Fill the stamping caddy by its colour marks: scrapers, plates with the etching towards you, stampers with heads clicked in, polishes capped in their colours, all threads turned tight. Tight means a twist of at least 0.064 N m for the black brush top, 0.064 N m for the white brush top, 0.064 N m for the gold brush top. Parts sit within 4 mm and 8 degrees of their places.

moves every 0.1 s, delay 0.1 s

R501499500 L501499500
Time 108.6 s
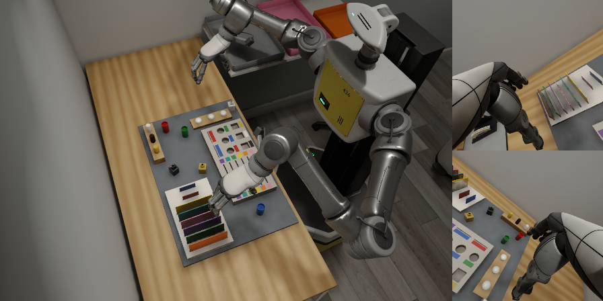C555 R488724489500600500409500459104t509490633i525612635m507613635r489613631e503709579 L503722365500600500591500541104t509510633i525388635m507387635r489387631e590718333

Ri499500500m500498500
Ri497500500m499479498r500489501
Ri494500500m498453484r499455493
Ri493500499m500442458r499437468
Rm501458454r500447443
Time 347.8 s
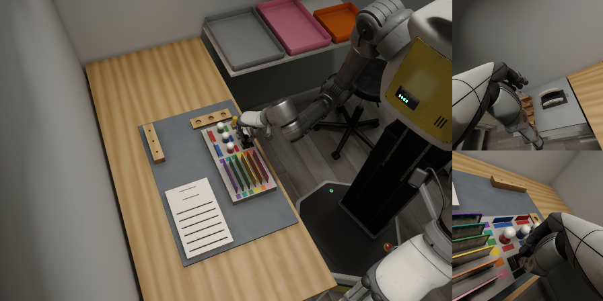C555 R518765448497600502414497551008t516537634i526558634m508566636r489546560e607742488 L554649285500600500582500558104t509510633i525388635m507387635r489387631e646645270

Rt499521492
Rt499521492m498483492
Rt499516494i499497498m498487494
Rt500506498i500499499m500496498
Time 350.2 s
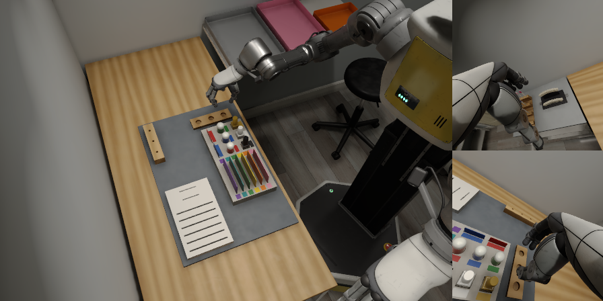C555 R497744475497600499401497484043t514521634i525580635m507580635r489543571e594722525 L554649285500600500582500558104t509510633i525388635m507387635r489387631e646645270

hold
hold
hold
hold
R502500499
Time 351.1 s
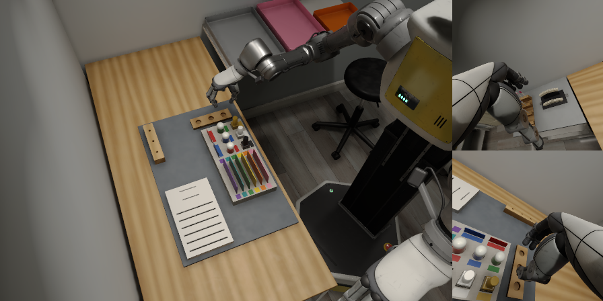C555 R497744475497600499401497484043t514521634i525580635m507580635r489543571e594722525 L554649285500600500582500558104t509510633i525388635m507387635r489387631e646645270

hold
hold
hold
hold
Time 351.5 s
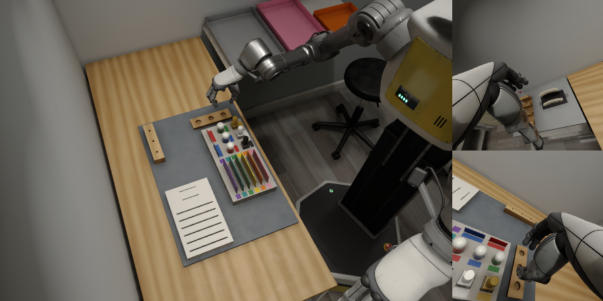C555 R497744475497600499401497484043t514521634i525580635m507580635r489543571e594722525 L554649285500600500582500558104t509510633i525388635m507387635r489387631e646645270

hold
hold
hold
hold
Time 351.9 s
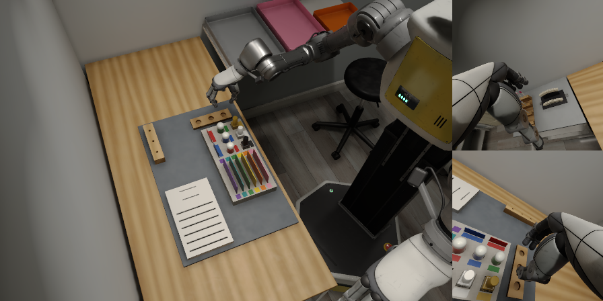C555 R497744475497600499401497484043t514521634i525580635m507580635r489543571e594722525 L554649285500600500582500558104t509510633i525388635m507387635r489387631e646645270

done
